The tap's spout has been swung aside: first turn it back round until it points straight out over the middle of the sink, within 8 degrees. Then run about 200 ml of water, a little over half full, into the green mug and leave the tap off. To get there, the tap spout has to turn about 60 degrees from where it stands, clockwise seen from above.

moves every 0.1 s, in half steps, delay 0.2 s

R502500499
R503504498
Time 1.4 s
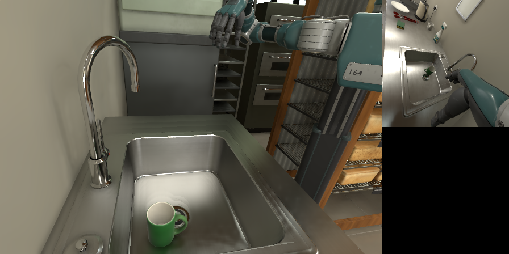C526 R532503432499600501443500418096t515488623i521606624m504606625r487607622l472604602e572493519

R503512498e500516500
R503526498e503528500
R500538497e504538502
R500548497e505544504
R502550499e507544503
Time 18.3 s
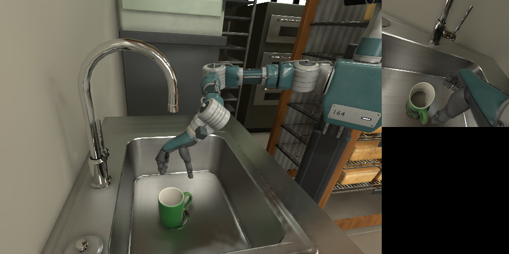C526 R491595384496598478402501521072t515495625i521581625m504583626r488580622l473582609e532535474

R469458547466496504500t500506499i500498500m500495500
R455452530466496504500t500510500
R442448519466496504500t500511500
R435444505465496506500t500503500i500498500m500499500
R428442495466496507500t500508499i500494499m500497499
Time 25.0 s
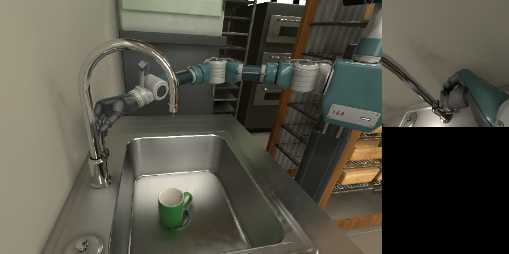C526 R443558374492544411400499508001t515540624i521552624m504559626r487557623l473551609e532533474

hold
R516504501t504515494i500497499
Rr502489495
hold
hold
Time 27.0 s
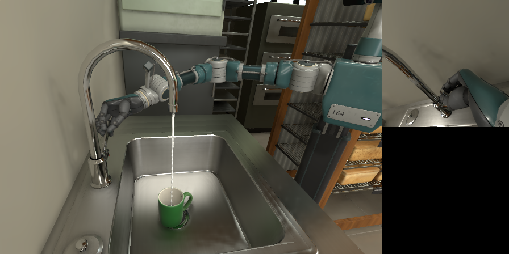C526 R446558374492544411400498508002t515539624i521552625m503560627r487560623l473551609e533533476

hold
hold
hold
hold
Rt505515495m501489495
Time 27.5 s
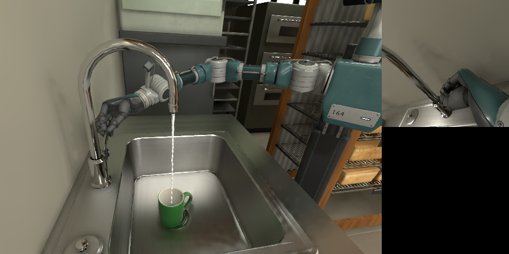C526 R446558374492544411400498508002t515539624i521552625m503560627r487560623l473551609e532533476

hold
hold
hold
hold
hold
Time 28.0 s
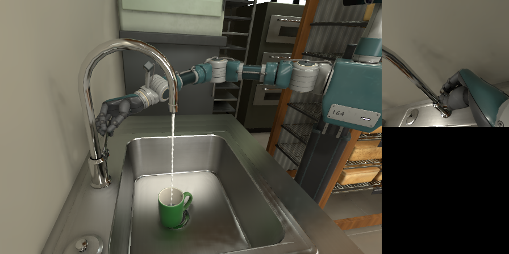C526 R446558374492544411400498508002t515539624i521552625m503560627r487560622l473551609e533533476

hold
hold
hold
hold
hold
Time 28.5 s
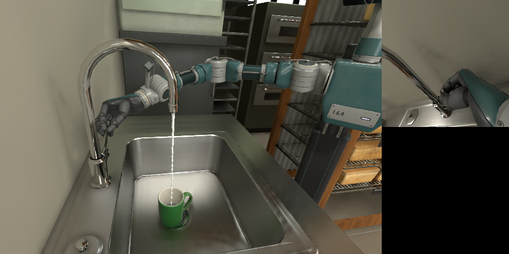C526 R446558374492544411400498508002t515539624i521552625m503560627r487560622l473551609e533533476

hold
hold
hold
Rm501488494r502490495
hold
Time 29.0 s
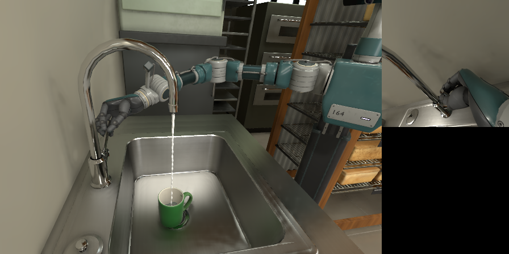C526 R446558374492544411400498508002t515539624i521552625m503560627r487560622l473551609e533533476

hold
Rr501492496
hold
hold
hold
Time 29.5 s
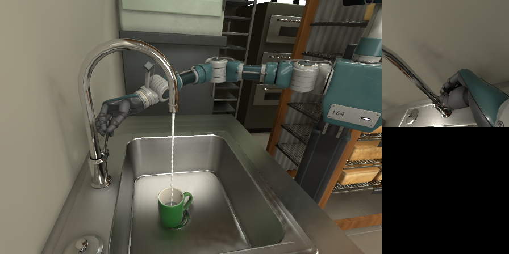C526 R446558374492544411400498508002t515539624i521552625m504560627r488560621l473551609e533533476

hold
hold
hold
hold
hold
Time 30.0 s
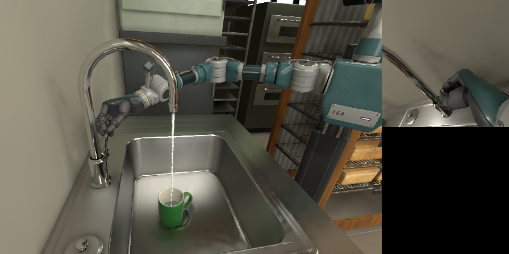C526 R446558374492544410400498508002t515539624i521552625m504560627r488560621l473551609e533533476

hold
hold
hold
hold
hold
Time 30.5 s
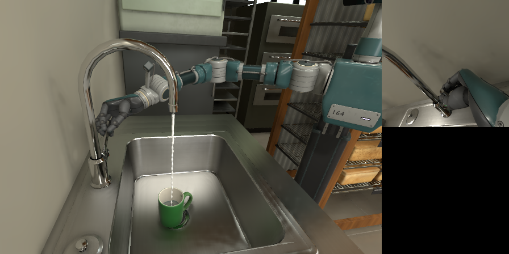C526 R446558374492544410400498508002t515539624i521552625m504560627r488560621l473551609e533533476

hold
Rt504514495m501487493r501493497
hold
hold
hold
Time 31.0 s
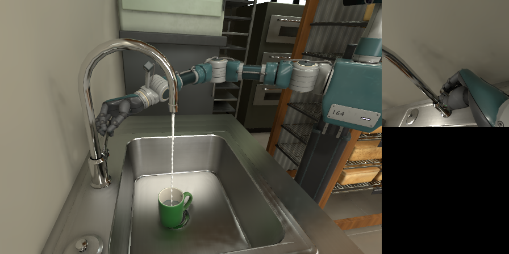C526 R446558374492544411400498508002t516539624i521552625m504560627r488560621l473551609e533533476

hold
hold
hold
hold
hold
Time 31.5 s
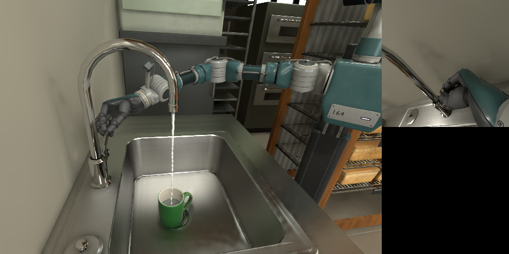C526 R446558374492544411400499508002t516539624i521552625m505560626r488560621l473551609e533533476

hold
hold
hold
hold
hold
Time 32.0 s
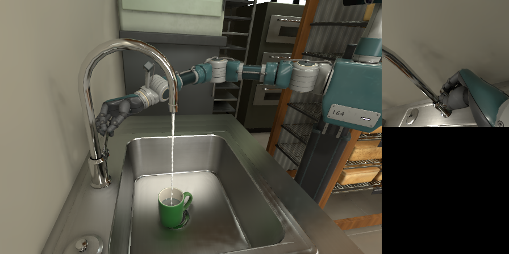C526 R446558374492544411400499508002t516539624i521552625m505560626r488560621l473551609e533533476

R504498499
R493496497
R488494497t505515494m500487494r500495498
R483494497
R483496497t503515495i499494497m500491496r500499500
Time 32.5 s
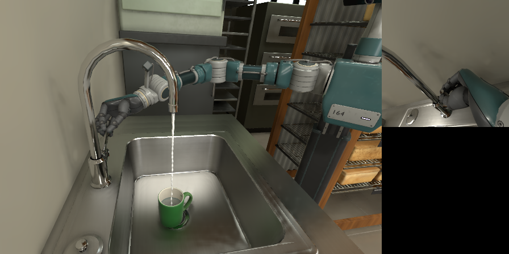C526 R444558374492544411400499508002t516538624i521551625m504558625r488558620l473551609e532533473

R486496498
R493496500
R497498502r500499500
Rt502515494m501493497r500502501
hold
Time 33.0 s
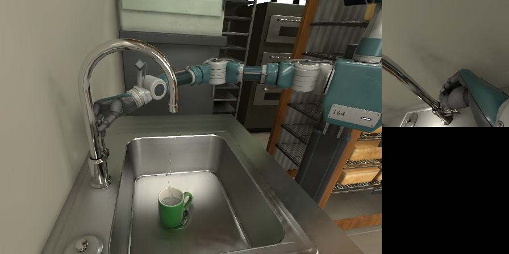C526 R441558373493544410400500508000t518539624i521550624m504554624r488556620l473551609e530534470

hold
hold
R506498501
Rt501515494
hold
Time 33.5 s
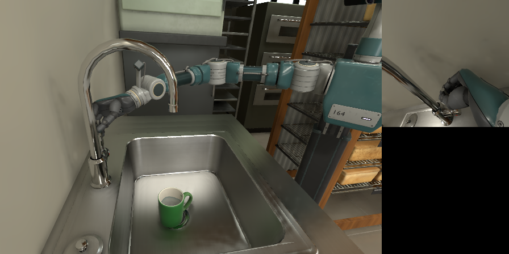C526 R440558372493544410400500508000t518539624i521550624m505553624r488558621l473551609e530534469

hold
Rt501509497i500496499m500497498
Rt500501500i500499500m500499500
Rt500499500i500501500m500501500r500501500l500501500
R504498502t500499500i500502500m500502500r500502500l500502500
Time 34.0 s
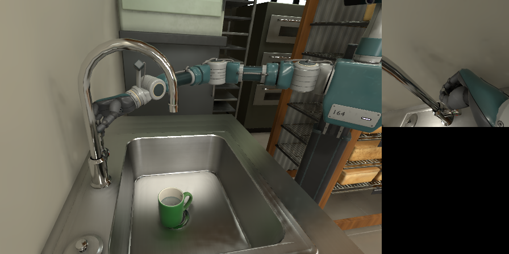C526 R440558372493544410400500508000t517539624i521551625m505554624r488558621l473551609e530534469

Rt500499500i500503500m500502500r500503500l500503500
Rt500499499i500503500m500503500r500503500l500503500
Rt499493499i500510500m500508500r500508500l500509500
R507498500t498487500i500514501m500511501r500511501l500514500
Rm500509501r500508501l500511500
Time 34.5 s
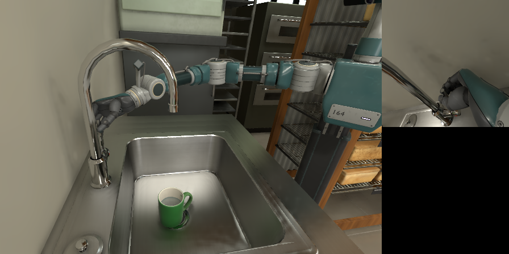C526 R440558373493544411400500508006t517535624i521554624m505557625r488562621l473555609e530534470

Rt499495500m499505500r499502501l500509500
Rt499500500i500502500r499498500
Ri500501500
R508496504t500497500i500505500m500505500r500503500l500505500
R507492517t500491500i500510500m500510500r500509500l500510500
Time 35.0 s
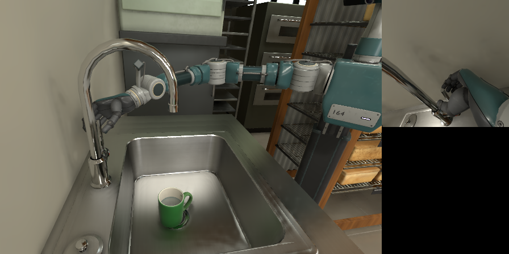C526 R440558373493544411400500508028t515525624i521567625m504568625r487569622l473570609e530534470

R509484533t500486500i500514500m500514500r500513500l501511500
R512476548t500484500i500516500m500516500r500515500l500513500
R521466556t500485500i500514500m500514500r500514500l500512499
R534452562i500509500
R543440560l500505498
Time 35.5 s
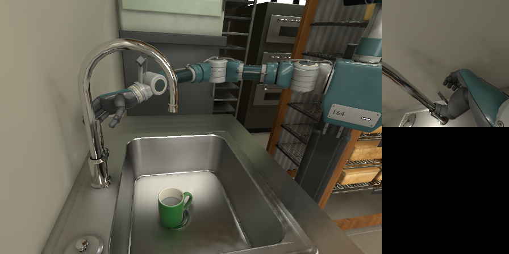C526 R441554381493544411400500508062t515509624i521585626m504585625r487585622l473587610e533532478

R550438553
R547446542
R539456531
R528468522
R517484510
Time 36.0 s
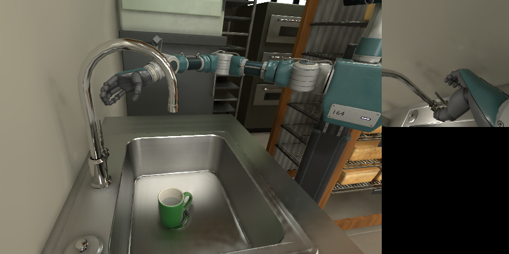C526 R452540395492544411400500508075t515501624i521591626m504591625r487592622l473591609e542528493

hold
hold
hold
hold
hold
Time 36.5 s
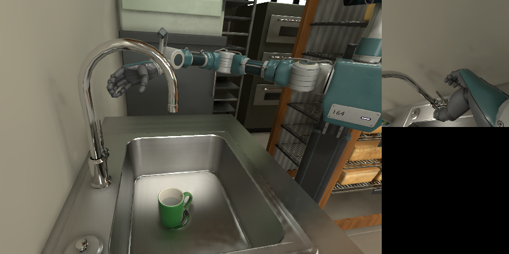C526 R454537397493544411400500508075t515501624i521591626m504591625r487592622l473591609e543527495

R503498500
hold
hold
hold
hold
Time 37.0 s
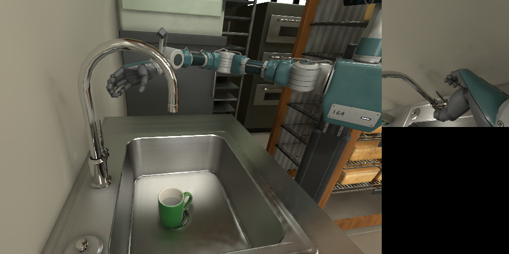C526 R454537397493544411400500508075t515501624i521591626m504591625r487592622l473591609e543527495

hold
hold
hold
hold
hold
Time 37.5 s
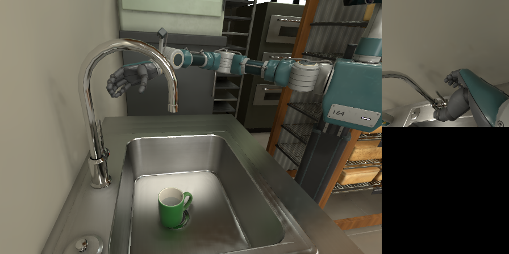C526 R454537397493544411400500508075t515501624i521591626m504591625r487592622l473591609e543527495

hold
hold
hold
hold
hold
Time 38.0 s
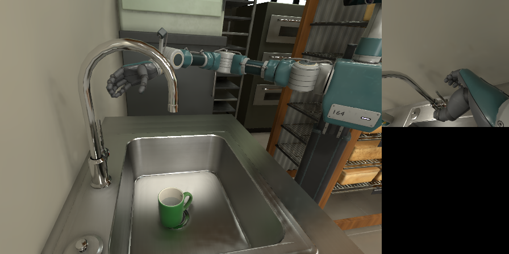C526 R454537397493544411400500508075t515501624i521591626m504591625r487592622l473591609e543527495

hold
hold
hold
hold
hold
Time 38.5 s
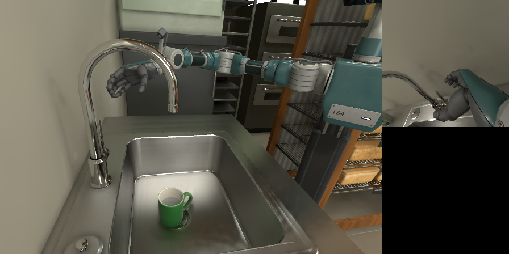C526 R454537397493544411400500508075t515501624i521591626m504591625r487592622l473591609e543527495

done
